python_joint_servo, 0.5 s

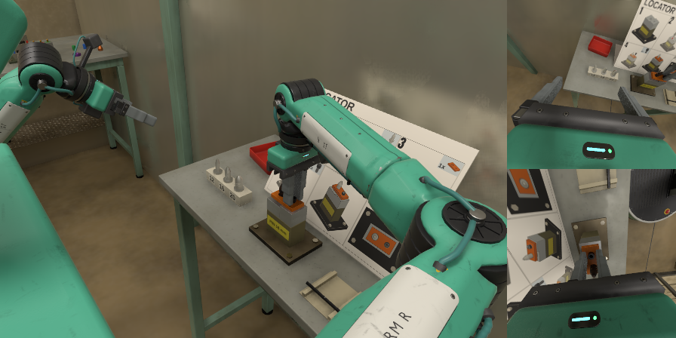R joints 91 -3 -85 72 -91 95 165, 589 141 979, 0 0 -100, -100 0 0, 19. L joints -20 62 58 142 -108 87 29, 418 468 1101, 78 1 -62, 3 -100 2, 110. Torso joints 587. Base. Camera 125 -300 1442, 54 66 -53, 78 -63 0
right.servo_j([1.591, -0.049, -1.481, 1.249, -1.580, 1.664, 2.873])
right.gripper.move(0.019)
left.servo_j([-0.344, 1.085, 1.009, 2.472, -1.887, 1.526, 0.498])
left.gripper.move(0.110)
torso.move(0.587)
base.move(0.000, 0.000, 0.000)

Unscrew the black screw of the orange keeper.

right.servo_j([1.593, -0.049, -1.483, 1.250, -1.579, 1.664, 2.674])
right.gripper.move(0.000)
